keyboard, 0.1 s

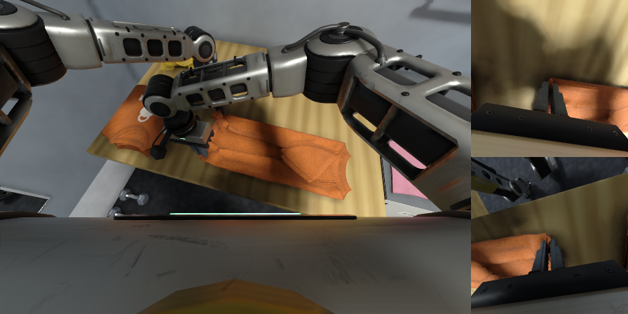R -99 436 228, 18 98 -5, -94 18 29, 6. L -49 436 389, 17 98 -5, 94 -18 -28, 7. Base. Head 0 64. Camera 1325, 0 90 44, 100 0 0

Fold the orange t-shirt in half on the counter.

R> r1
